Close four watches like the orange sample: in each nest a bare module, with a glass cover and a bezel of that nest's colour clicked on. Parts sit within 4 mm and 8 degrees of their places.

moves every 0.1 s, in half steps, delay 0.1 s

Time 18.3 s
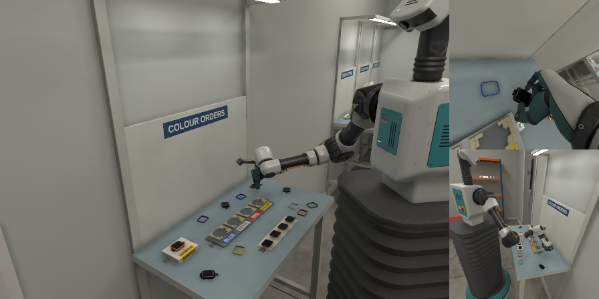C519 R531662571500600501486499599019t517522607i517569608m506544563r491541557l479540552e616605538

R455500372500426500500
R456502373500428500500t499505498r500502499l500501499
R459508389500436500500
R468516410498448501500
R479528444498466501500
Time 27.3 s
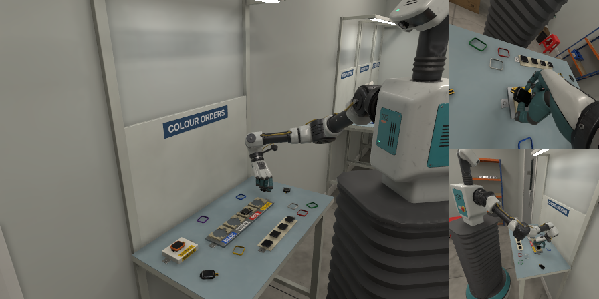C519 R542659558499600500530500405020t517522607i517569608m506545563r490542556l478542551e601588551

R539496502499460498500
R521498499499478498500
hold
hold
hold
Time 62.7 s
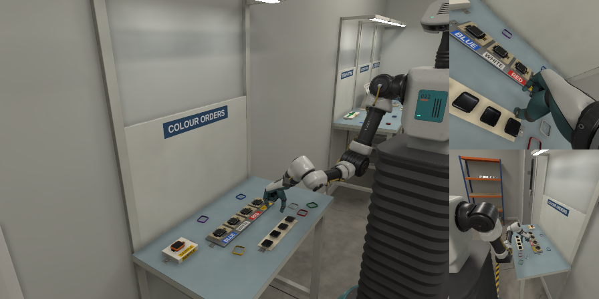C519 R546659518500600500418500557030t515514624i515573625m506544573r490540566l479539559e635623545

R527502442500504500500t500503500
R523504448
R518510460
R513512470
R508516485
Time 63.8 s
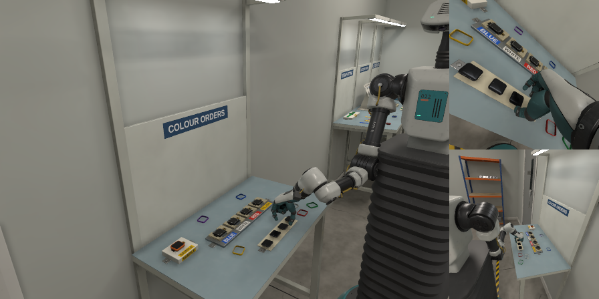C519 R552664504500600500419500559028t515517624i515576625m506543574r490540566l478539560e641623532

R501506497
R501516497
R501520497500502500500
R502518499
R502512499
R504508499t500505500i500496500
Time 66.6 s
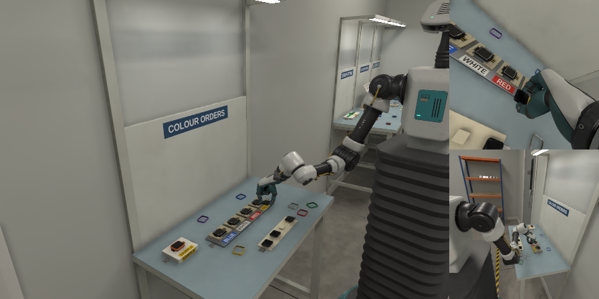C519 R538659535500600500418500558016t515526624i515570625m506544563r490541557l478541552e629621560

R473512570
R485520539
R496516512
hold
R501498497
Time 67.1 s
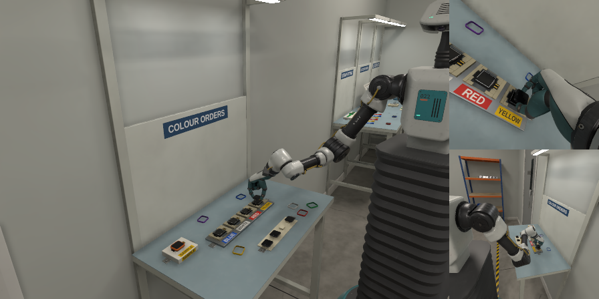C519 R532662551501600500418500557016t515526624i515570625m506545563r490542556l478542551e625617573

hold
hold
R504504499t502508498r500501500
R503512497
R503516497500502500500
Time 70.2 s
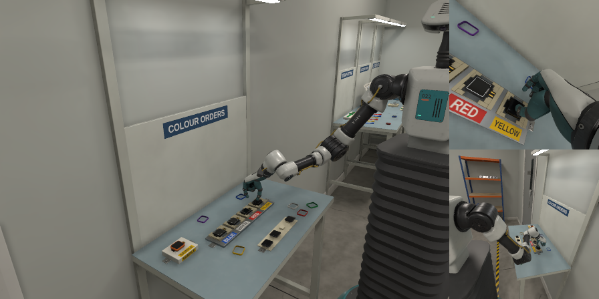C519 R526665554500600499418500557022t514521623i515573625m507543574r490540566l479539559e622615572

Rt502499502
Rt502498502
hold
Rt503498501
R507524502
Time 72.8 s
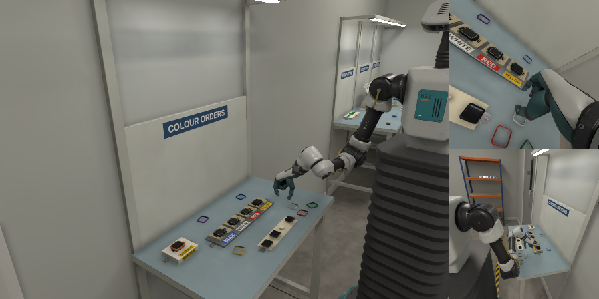C519 R559657541499600500420500559023t515520624i515573625m507543574r490540566l479539559e645624571

hold
B502501500
B509505500
B519512500
B529518499
B537522499
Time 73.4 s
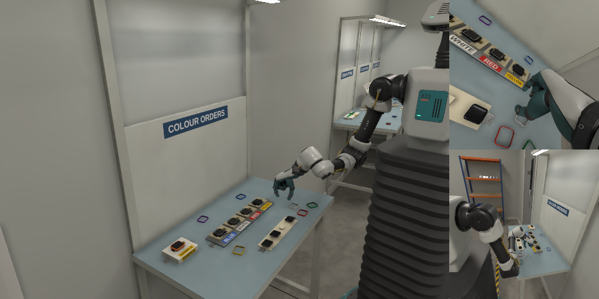C519 R558657538499600499420500559023t515520624i515573625m507543574r490540566l479539559e644624566

B543525500
B546527500
B547528499
B545527499
B542525499
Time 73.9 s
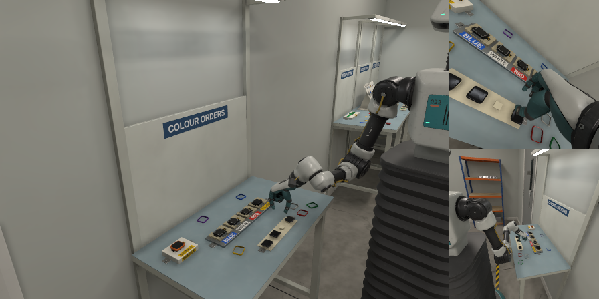C519 R550657514499600500420500560023t515520624i515573625m507543574r490540566l479539559e636624541

B536521500
B529517500
B519512500
B509506500
hold
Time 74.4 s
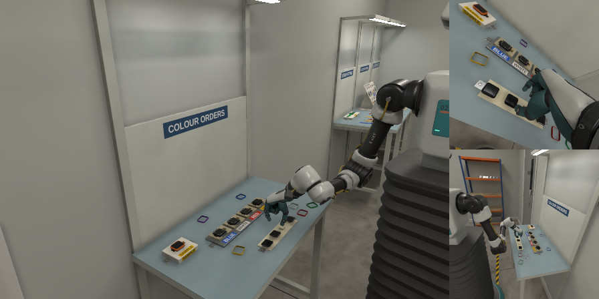C519 R542657491500600500420500560023t515520624i515573625m507543574r490540566l479539559e629624522

hold
hold
hold
hold
hold
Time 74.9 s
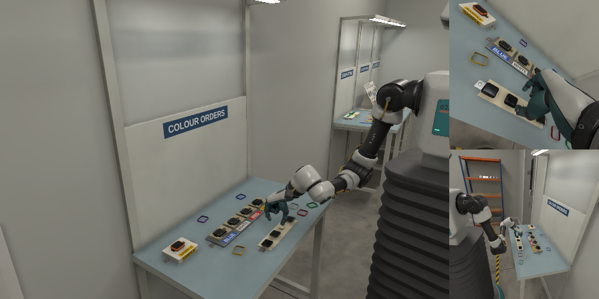C519 R543657492499600500420500560023t515520624i515573625m507543574r490540566l479539559e629624521

hold
hold
hold
hold
R502512499t500498500i500503500
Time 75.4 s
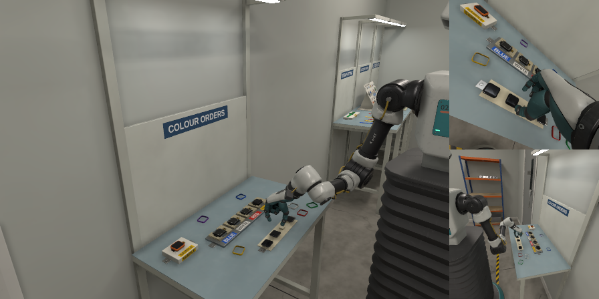C519 R543657491499600500420500560023t515520624i515573625m507543574r490540566l479539559e629624521

R499528498t500497500
R500536500
R500532500
R502520499
hold
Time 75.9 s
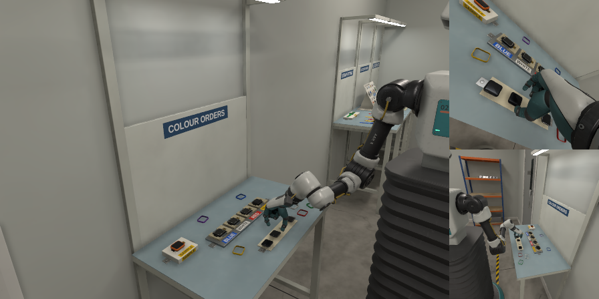C519 R543663492500600500420500560027t515517624i515576625m506543574r490540566l479539559e630625521

hold
hold
R501506497
R501516497499500498500
R501520497
R501518497
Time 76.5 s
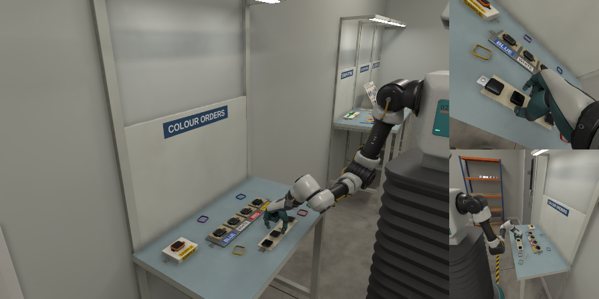C519 R543665492500600500420500560027t515517624i515576625m506543574r490540566l479539559e631625520

R501512497
R501508497t500506500i500495500
hold
Ri500495500
Rt500504500i500495500
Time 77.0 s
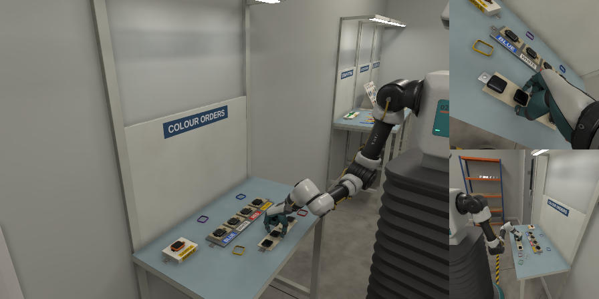C519 R543670491500600500420501560022t515521624i515573626m507543574r490540566l479539559e632625519

Rt500504500i500495500
Ri500494500
Rt500502499i500497499
Rt500506499i501493498m500500498r500500498l500501498
R500496500t500508498i501492498m500500497r500500497l501500497
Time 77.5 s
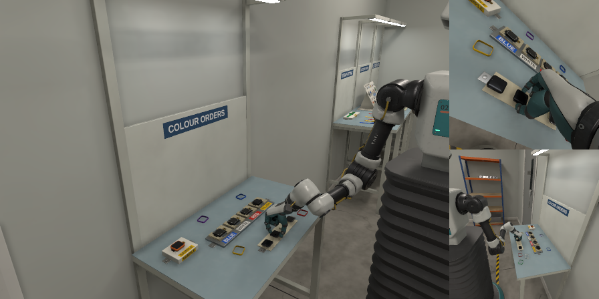C519 R543670491500600499420501560017t515523624i515569626m507543574r490540566l479539559e632625519

R500492500t500509498i501491498l501501497
R502484499t501509498m500500497r500500497l501501497
R502468499m500500497r500500497
R494454502m500500497l500500498
R469452515m500500497r500500497l500500498
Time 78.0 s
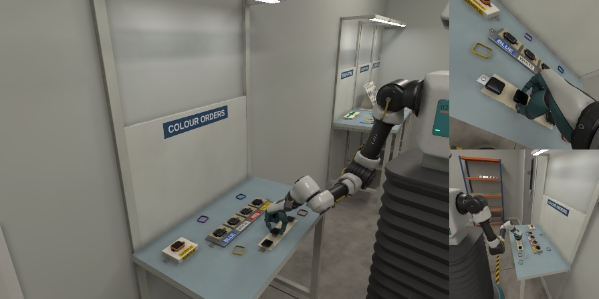C519 R543666492500600499420500560016t515524624i515568625m507543569r490541561l479540555e631625520

R441460530
R415472547502500499500m500500497r500501497l500501498
R400484554
R395492558m500500497r500501498l500501498
R395496558
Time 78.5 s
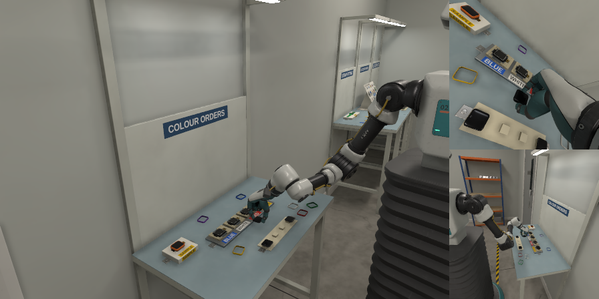C519 R524659502501600500420501560016t515524624i515568625m507543565r490541558l479541552e616619527

R406500552
R420504544m500501499r499501499
R446514528
R472520516
R493516504
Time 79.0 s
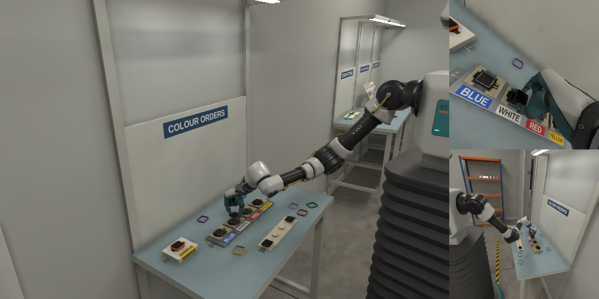C519 R505660513501600500420501560017t515524624i515568625m507544563r490542556l478541551e601611526

hold
hold
hold
hold
R501506497
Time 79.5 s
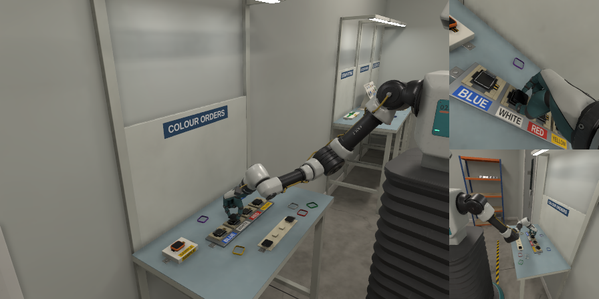C519 R503663513501600500420500560017t515524624i515568625m507544563r490542556l478541551e600611525

R501512497500498500500
R501514497
R502512499
R502510499
R502504499t500506499i501494499r500501499
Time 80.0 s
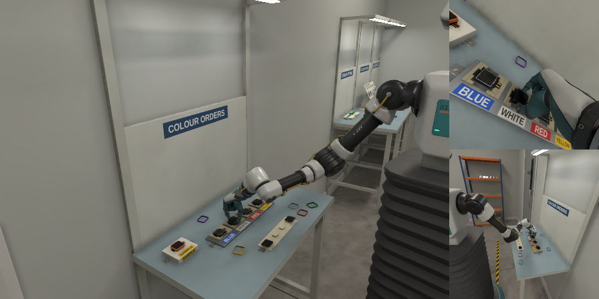C519 R503666513501600500419501559017t515524624i515568625m507544563r490542556l478541551e601612523

R502500499t500502500i500498500r500501500
Rt500499500i500501500r500499500
Rt500497500i500503500r500499500
Rt500497500i500503500
hold
Rt500499500i500502500m500499503r500499502l500499501
Rm500500506r500499506l500499503
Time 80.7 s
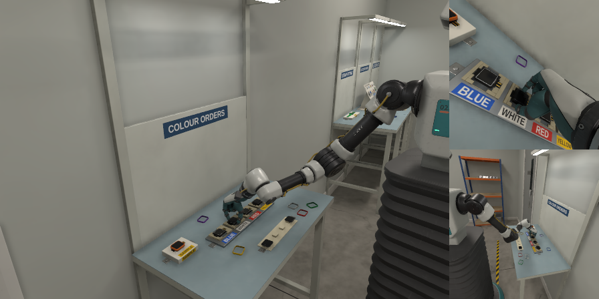C519 R503667513501600500419500559022t515521624i515572625m507544563r490542556l478541551e601612523

Rm500500506l501497504
R504488499m500500506l501499505
R502478499m500500505r500500502
R496474506m499500504r500500502l500500503
R489476510r500500502
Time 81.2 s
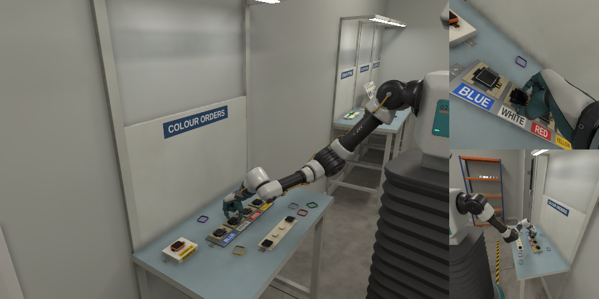C519 R503666513501600500419500559022t515521624i515573625m507544571r490541562l479539557e601612524

R482484515m500500502r500500502l500500502
R478494518r500500502
R482502515m500500501
R491508509501500502500
R499510503
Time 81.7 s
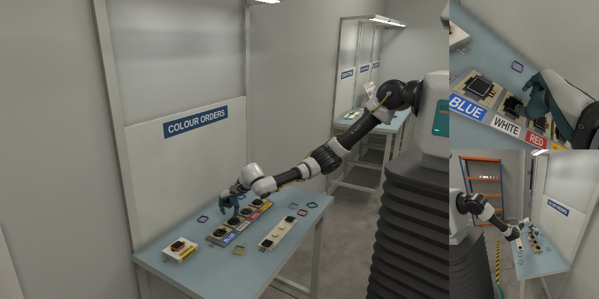C519 R499664517501600500419501559022t515521624i515573625m506544574r490540565l478539559e597609524

R502512499
R506514498
R506520498
R506526500
R508530499t501499501
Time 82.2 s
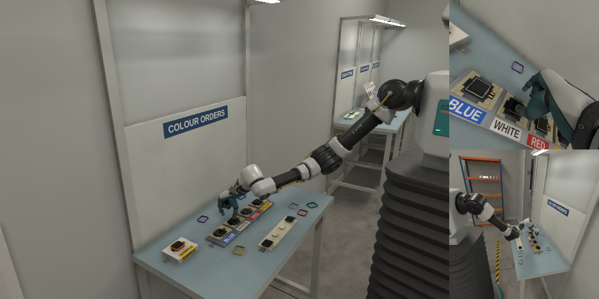C519 R498665517499600500419500559022t514521624i515573625m506544574r490541566l478539559e597609523

R508530499
hold
hold
hold
R508520499t502499501
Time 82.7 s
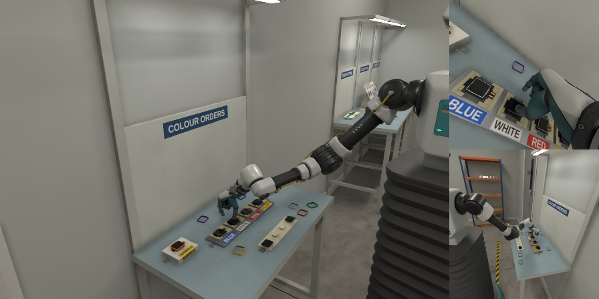C519 R498665517500600499419500559023t514521624i515573625m506544574r490541566l478539559e596609522

R506512500
R504502501
R504492499t501496501i500503500
R509478491t501495501
R518464479
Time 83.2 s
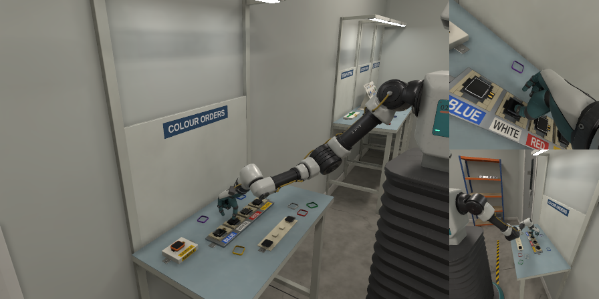C519 R498665517501600499419501559023t516520624i515573625m506544574r490541566l478539559e597609523

R544464454t499499500
R567474429t499501499
R584486409
R585492402500498500500
R587498400
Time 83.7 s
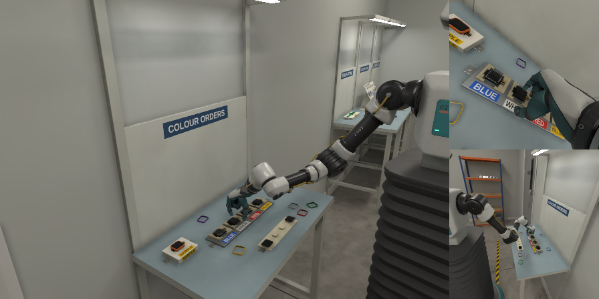C519 R510659504499600500419499559028t515517625i515576626m506544574r490541566l478539559e604614523

R585502402499498498500
R582506410
R571512422
R547522446
R526528470
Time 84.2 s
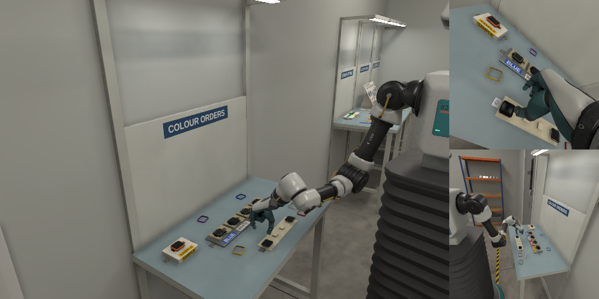C519 R530660481500600500419500558028t515517624i515576626m506544574r490541566l478539559e620624507

R509520489
hold
hold
hold
R503506497
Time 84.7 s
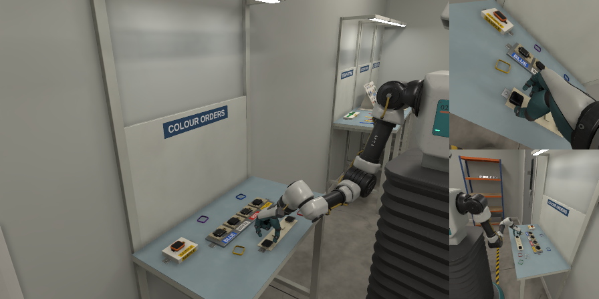C519 R533664478500600500419500558028t515517624i515576626m506544574r490541566l478539559e623625503

R503516497
R501522497
R500518500
R500512500
R502508499t500505500i500495500
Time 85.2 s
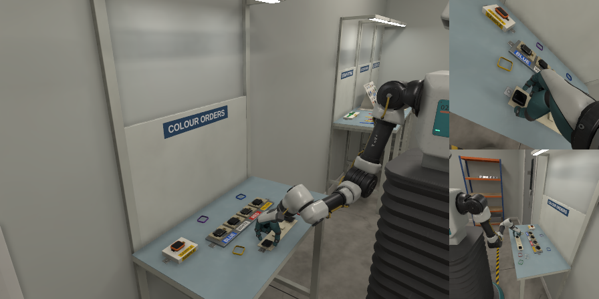C519 R533668477500600500419500558028t515517624i515576626m506544574r490541566l478539559e624625503

hold
Ri500495500
Rt500504500i500494500
Rt500504500i500494500
Ri500494500
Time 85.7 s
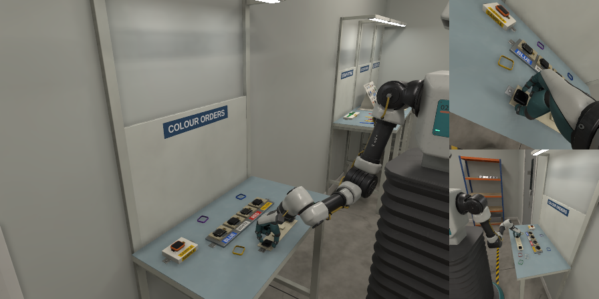C519 R533670477500600500419500558020t515522624i515571626m506544574r490541566l478539559e624625503

Rt500501500i500497500
Rt500505499i501494498m500500499r500500499l500500499
R502496499t500509498i501491497m500500497r500500497l501500497
R502492499
R502482499t501510498i501491498m500500497r500500497
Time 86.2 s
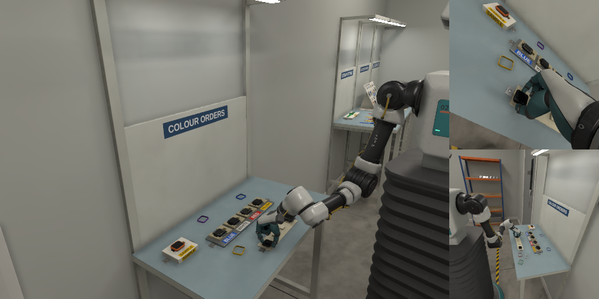C519 R533670477500600500419500558017t515523624i515567625m506544572r490541564l479539557e624625503

R499464498m500500497r500500497l501501498
R492446494500498500500m500500497l500500498
R466442480500488500500m500500497r500500497l500500498
R437450464500478500500m500500497r500500497l500500498
R412466451500470500500
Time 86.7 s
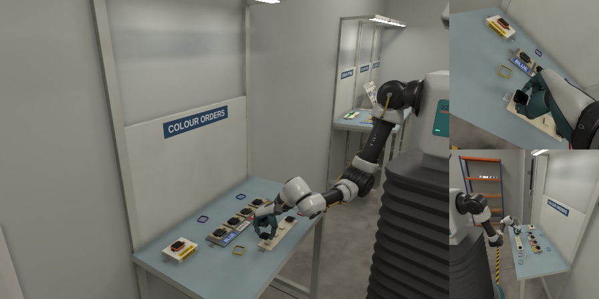C519 R530661476500600500417500556017t515524624i515568625m506544568r490540560l479540555e620624502

R400482445500468500500m500500497r500501497l500501498
R413492453501472502500
R437496464501478502500m500500497
R470496480m500501498r500501499l500501499
hold
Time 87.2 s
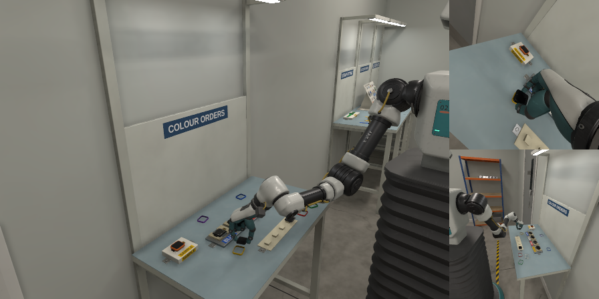C519 R508657464501600501406500533017t515524624i515568625m506544564r490541557l478541552e605616492

hold
Rr499501499
hold
R502498499
B501500499
B506501492
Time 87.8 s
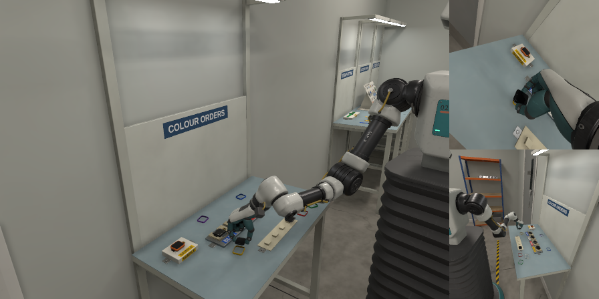C519 R508657464500600500406500533017t515524624i515568625m506545563r490542556l478541551e604616491

B515502480
B525502466
B534502455
B540502446
B541503445
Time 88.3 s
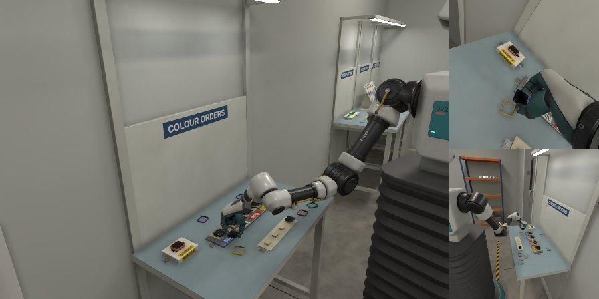C519 R500656475500600500410500544017t515524624i515568625m506545563r490542556l478541551e599616491

B539503446
B534502453
B526501464
B517501477
B506501491
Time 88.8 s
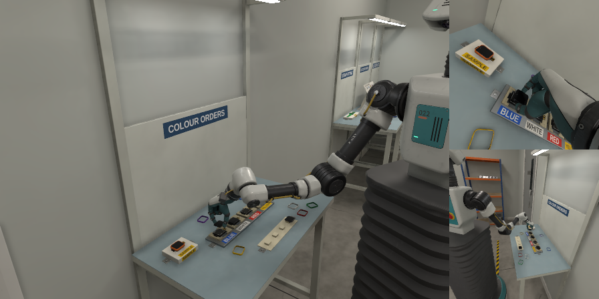C519 R489657493500600500419500558017t515524624i515568625m506545563r490542556l478541551e590616493

hold
hold
hold
hold
hold
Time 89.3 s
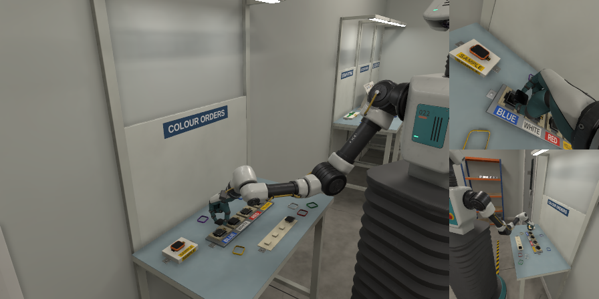C519 R490656494500600500419500559017t515524624i515568625m506545563r490542556l478541551e589616493

hold
hold
hold
R505518503
R504538505
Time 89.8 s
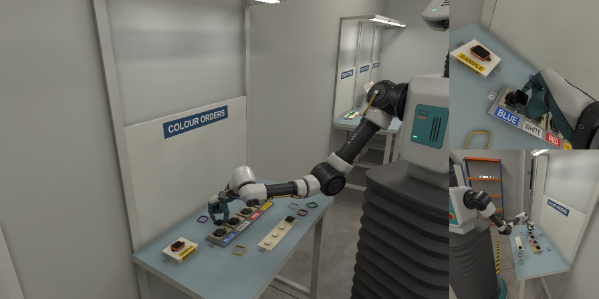C519 R489657494500600500419500559017t515524624i515568625m506545563r490542556l478541551e589616492

R503534503
hold
R502498499
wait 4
R503494501
hold
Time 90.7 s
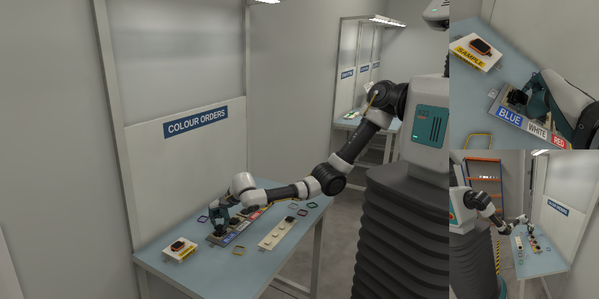C519 R489663494500600500419500559017t515524624i515568625m506545563r490542556l478541551e590616492

hold
hold
R501506497
R501514497498502501500
R501516497
R501512497
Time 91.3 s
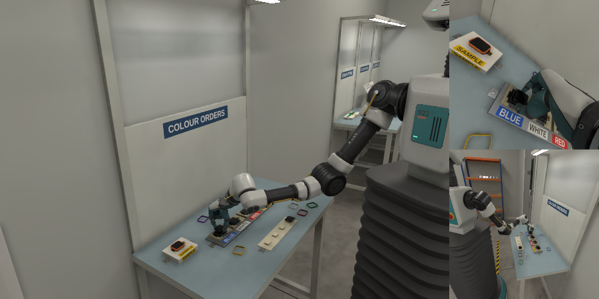C519 R489664495500600500419500559017t515524624i515568625m506545563r490542556l478541551e590616492

R501510497
R502506499t501507499i500493499
Rt500502500i500498500
Rt500499500i500501500
Rt500497500i501503500
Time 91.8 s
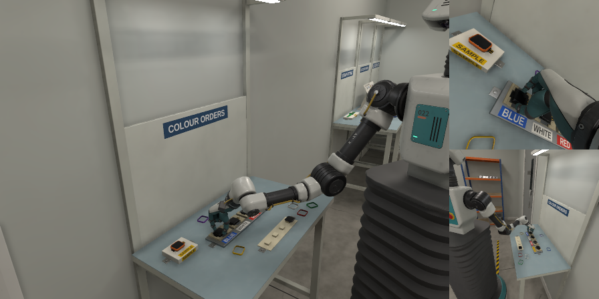C519 R489667494500600499420500560017t515524624i515568625m506545563r490542556l478541551e589616492

Rt500497500i501503500
hold
Rt500499500i500502500m500499503r500499502l500499502
Ri499502500m500499507r500499504l501497503
R501494497m500498507r501497505l501498505
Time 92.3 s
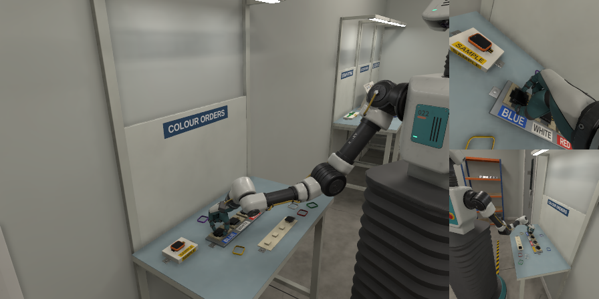C519 R489667495500600499420500560022t515520624i516572626m506545564r490542556l478541551e589616492

R501486497m500500506r500499506l501499503
R502478499m500500505l500500502
R497474503m500500502r500501503l500500502
R491476509m500500502r500500502
R482484515m500500501r500500502
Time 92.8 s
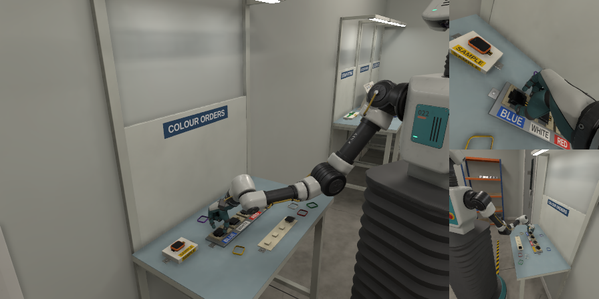C519 R489664495500600499420500560023t515520624i515573626m506543573r490540563l478539556e589616492

R478494518r500500502l501500502
R484502514
R492508509r500500501
R499510503l500500501
R502510499
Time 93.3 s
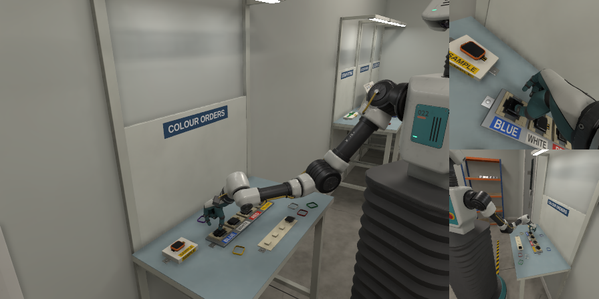C519 R485664498500600499420500560023t515520624i515573626m506543574r490541566l479539559e585613493

R504514499
R506518498
R508524499t501501500
R508530499502500499500
hold
